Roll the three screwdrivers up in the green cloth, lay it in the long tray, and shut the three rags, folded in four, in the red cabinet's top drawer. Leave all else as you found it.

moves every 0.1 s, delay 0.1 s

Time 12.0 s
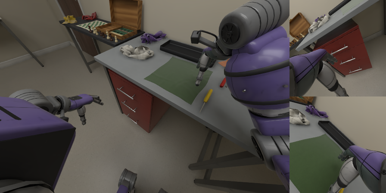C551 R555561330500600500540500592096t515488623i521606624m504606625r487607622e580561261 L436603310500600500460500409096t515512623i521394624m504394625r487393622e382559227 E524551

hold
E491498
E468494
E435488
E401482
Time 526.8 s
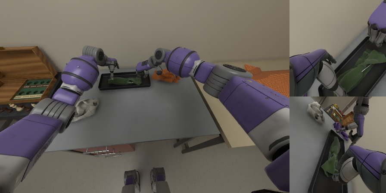C555 R495615374498597524402494517007t515531624i515562625m506544575r490540566e563555303 L450610377500600500482500402071t515512623i515396624m506456575r490460567e427572282 E495555

R508497498499504501500 L507501497502510501500t500488501i500512501
R510496497499505501500 L509501497503514501500t500487500i500508499
R511496496499505501500 L511501496503516501500t500488500i500508499
R511496496499506501500 L511502496503516501500t500488500i500510500
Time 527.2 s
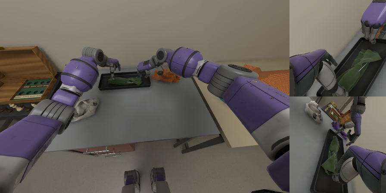C555 R498614374498597523403493522007t515531624i515562625m506544575r490540566e567555302 L452611376499600503469502405050t515498624i515410626m506456575r490460566e426573281 E495555

R513496496499506501500 L510503496503516501500t500488500i500512500
R513496495499506502500 L509503496503516501500t500489500i500512500
R513497495499506502500 L510504496503515501500t500491500i500512500
R513498495499506501500 L510504497503515501500t500492500i500512500
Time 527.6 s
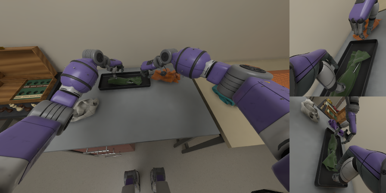C555 R503613372498597522405491531007t515531624i515562625m506544575r490540566e574554300 L457612375498600508447506415028t515483624i515423625m506456575r490460566e425573281 E495555

R512499494499505501500 L510504497502516502500t500491500i500506500
R513499494499505501500 L510504497503516502500t500491500i500506500
R513499494499506501500 L510505497503516501500t500498499i500505499m500500499r500500499
R513499495498507502500 L510505497502516501500t500499500i500503500m500500499r500501500
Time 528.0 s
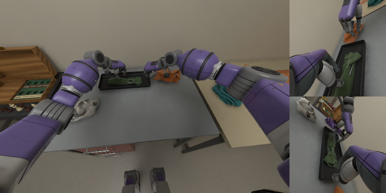C555 R509612369499598521408490538007t515531624i515562625m506544575r490540566e581553297 L461613374498599512429507430012t515473625i515434626m506457574r490460566e426573281 E495555

R514500494498508502500 L510505498501516502500t500499500i500502500r500501500
R515500494498508501500e514495494 L510507498501516503500t501494499i501506499m500500499r500500499
R514500494498508501500 L510509498501516503500t500499500i500501500m500500501r500499500
R514500494497508501500 L510509498501516502500t500499500i500498500
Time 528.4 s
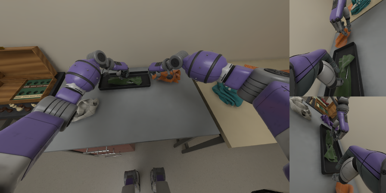C555 R515612366499598519413489549007t515531624i515562625m506544575r490540566e587552294 L465616373498599515414506449007t515470624i516439625m506457573r490460566e428571284 E495555

R515501492497508501500 L510510498500516502500r500500501
R514499493498508501500 L509510499500516503500
R513499494498508501500 L508510499501514503500
R510500495498506501500 L506508499501511502500
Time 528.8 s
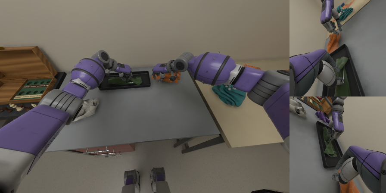C555 R521612363499599516420490559007t515531624i515562625m506544575r490540566e592551291 L470620372499599517404504471007t515469624i516437625m506456575r490460566e435567288 E495555

R507501496 L504505499500507501500
R503501498499501500500 L502502500
R500500500
hold
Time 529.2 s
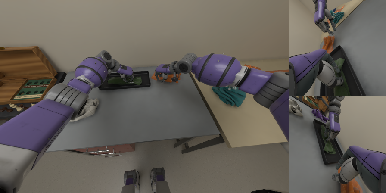C555 R524612362499599514424490564007t515531624i515562625m506544575r490540566e595551289 L471623372499598517402502482007t515469624i516437625m506456575r490460566e438565291 E495555

hold
hold
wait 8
L500502500500501500500
L500504500501502500500
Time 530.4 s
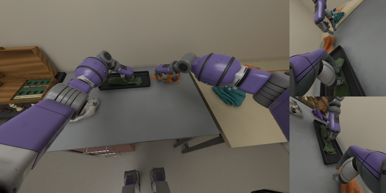C555 R524612362499599514424491564007t515531624i515562625m506544575r490540566e595551289 L472623372499598517402502482007t515469624i516437625m506456575r490460566e438565291 E495555

L500505500501502501500
L499507500501502501500
L499507501501503501500
L500507501501503500500
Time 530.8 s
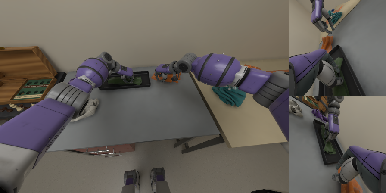C555 R524612362499599514424491564007t515531624i515562625m506544575r490540566e595551289 L471625372498598518401501484007t515469624i516437625m506456575r490460566e440564291 E495555

L500507501501503500500
L499508501501502501500
L500507502501502501500
L501507501501503501500
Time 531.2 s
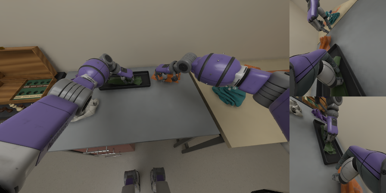C555 R524612362499599514424491564007t515531624i515562625m506544575r490540566e595551289 L471628372499598520401501488007t515469624i516437625m506456575r490460566e443562293 E495555

L500506499
L500504498500502501500
L499503499
Lt500501500e500501500
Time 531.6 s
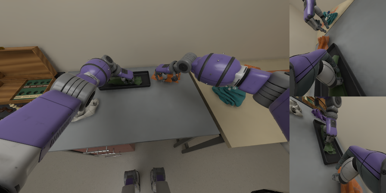C555 R524612362499599514424491564007t515531624i515562625m506544575r490540566e594551289 L471630372498598521400500492007t515469624i516437625m506456575r490460566e447558295 E495555

Li499500500e497506498
R500500500 Le498504498
Le500501499
L499503499t500501501e500500499
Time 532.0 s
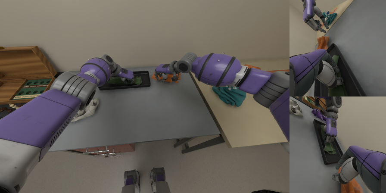C555 R524611362499599514424491564007t515531624i515562625m506544575r490540566e595551289 L471630372499598521400500492007t515470624i515437625m506456575r490460566e447558296 E495555

Li500499501e500500499
Lt500499501i500501501
Lt500495500i501504500
Lt500494500i501506500
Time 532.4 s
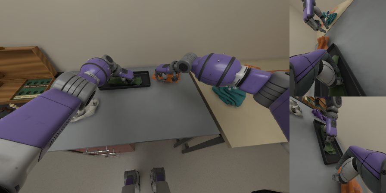C555 R524611362499599514424491564007t515531624i515562625m506544575r490540566e595551289 L471630372498598521400500492007t515469625i515438626m506457574r490460566e447558296 E495555

Lt500493500i501507500
Lt500494500i501507500
Lt500494500i501508499
Lt500494500i501509498
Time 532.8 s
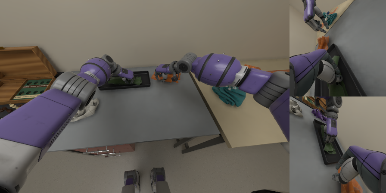C555 R524611362499599514424491564007t515531624i515562625m506544575r490540566e595551289 L472630372499598521400500492000t515462625i516442627m506457574r490460566e447558296 E495555

Lt500493500i501509498
Li501507498
Li501505499
Lt501492497i502510497m500500499r500500499
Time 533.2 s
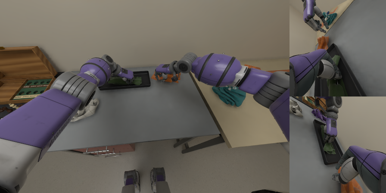C555 R524611362499599514424491564007t515531624i515562625m506544575r490540566e595551289 L472630372498598521400500492000t515457626i516446626m506456574r490460566e447558296 E495555

Lt501487495i502515495m500500497r500500497
Lt502483494i503517493
Lm500500497r500500497
Lm500500497r500500497
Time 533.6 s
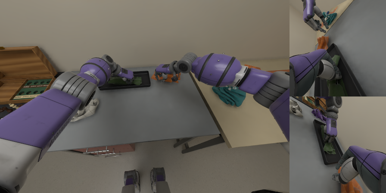C555 R524611362499599514424491564007t515531624i515562625m506544575r490540566e595551289 L471630372498598521400500492000t514457625i517448626m506456572r490460564e447558296 E495555

Lm500500497r500500497
Lm500500497r500500497
Lm500500497r500499497
Lm500500497r500499497
